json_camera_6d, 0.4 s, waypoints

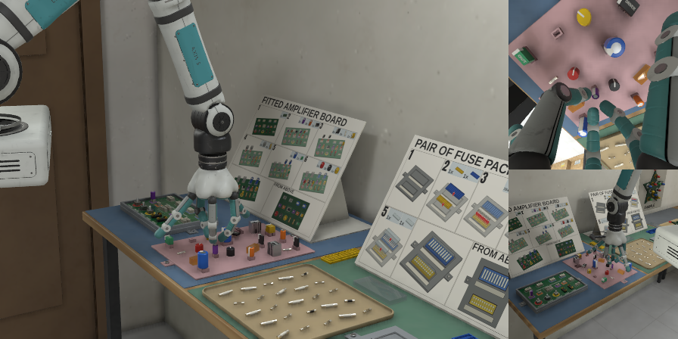R -87 138 1723, -1 96 27, 60 22 -77, 20, tips 0 -18 146, 112 -36 130, 10 15 147, -10 14 146, -112 -36 130. Base. Camera 650, 0 -96 -27
{"arm": {"position": [-0.087, 0.138, 1.723], "rotation": [0.801, -0.156, 0.578, 0.598, 0.218, -0.771], "gripper": 0.020, "thumb": [0.000, -0.018, 0.146], "index": [0.112, -0.036, 0.130], "middle": [0.010, 0.015, 0.147], "ring": [-0.010, 0.014, 0.146], "little": [-0.112, -0.036, 0.130]}, "base": [0.000, 0.000, 0.000]}

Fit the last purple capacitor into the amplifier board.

{"arm": {"position": [-0.084, 0.161, 1.730], "rotation": [0.806, -0.159, 0.571, 0.593, 0.215, -0.776], "gripper": 0.020, "thumb": [0.000, -0.018, 0.147], "index": [0.113, -0.037, 0.129], "middle": [0.010, 0.014, 0.147], "ring": [-0.010, 0.014, 0.147], "little": [-0.113, -0.037, 0.129]}, "base": [0.000, 0.000, 0.000]}
